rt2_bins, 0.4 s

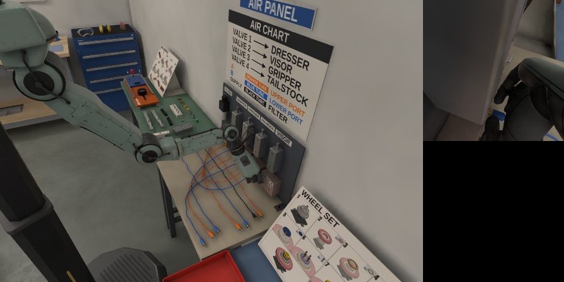R 658 -389 46, 43 2 -90, -40 -89 -22, 11, tips 21 36 128, 23 80 130, 8 52 88, -13 49 78. Base. Camera -123 -789 889, 61 52 -60, 65 -76 1

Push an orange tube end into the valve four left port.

0 113 132 144 127 131 135 234 129 128 129 128 126 129 128 128 129 128 128 129 128 128 128
